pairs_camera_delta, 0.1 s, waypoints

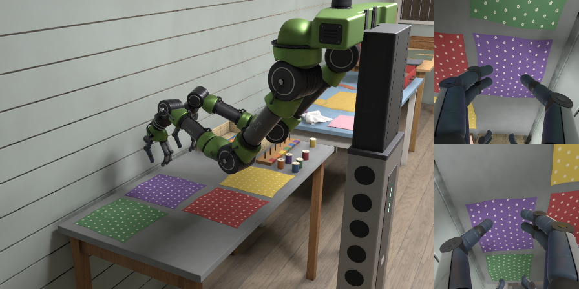R -134 6 2107, 1 94 35, 86 17 -49, 45, tips 0 -31 145, 12 30 146, -12 30 146. L -232 64 1954, 1 94 35, -86 -17 48, 45, tips 0 31 145, 12 -30 146, -12 -31 147. Base. Camera 897, -1 -94 -35

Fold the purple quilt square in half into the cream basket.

R: position x=+1 y=+0 z=+1 rotation rx=-0.2 ry=+0.0 rz=+0.1 grip=+1 thumb thumb_x=+0 thumb_y=+0 thumb_z=+0 index index_x=+0 index_y=+0 index_z=+0 middle middle_x=+0 middle_y=+0 middle_z=+0 | L: position x=+1 y=-1 z=+1 rotation rx=-0.2 ry=+0.0 rz=+0.1 grip=+1 thumb thumb_x=+0 thumb_y=+1 thumb_z=+0 index index_x=+0 index_y=+0 index_z=+0 middle middle_x=+0 middle_y=+0 middle_z=+0 | base forward=+0 left=+12 turn_left=+0.0
